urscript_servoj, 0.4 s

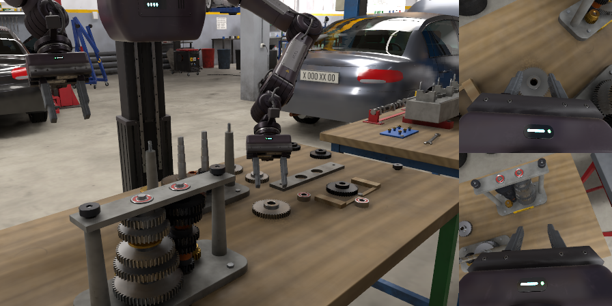R joints 79 94 -94 129 -47 -25 -66, 456 -353 282, 57 0 -82, 0 -100 0, 50. L joints 47 42 -94 93 -5 -29 -106, 525 78 75, 59 -35 -73, -50 -86 0, 53. Torso joints 859. Base. Camera 1292 -513 439, -82 50 -29, 53 85 -1
servoj([1.3867, 1.6449, -1.6325, 2.2466, -0.8189, -0.4445, -1.1467]) # right
rq_move(139) # right
servoj([0.8280, 0.7409, -1.6470, 1.6155, -0.0816, -0.5120, -1.8452]) # left
rq_move(131) # left
set_torso([0.859])
set_base([0.000, 0.000, 0.0000])

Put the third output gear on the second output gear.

servoj([0.8041, 0.6972, -1.6609, 1.5350, -0.0434, -0.4777, -1.8638]) # left
set_base([0.000, 0.000, 0.0001])
